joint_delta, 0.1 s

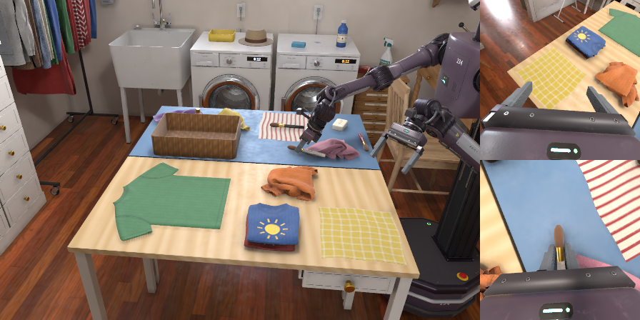R joints 64 -6 -53 33 -49 -64 114, 699 -18 28, 40 -19 -90, -44 -90 0, 19. L joints -3 25 9 134 10 -96 26, 480 390 208, 58 40 -71, 57 -82 0, 110. Torso joints 704. Base. Camera 975 1482 870, -1 -86 -51, -100 1 0

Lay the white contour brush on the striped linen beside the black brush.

R510501531510465475510496
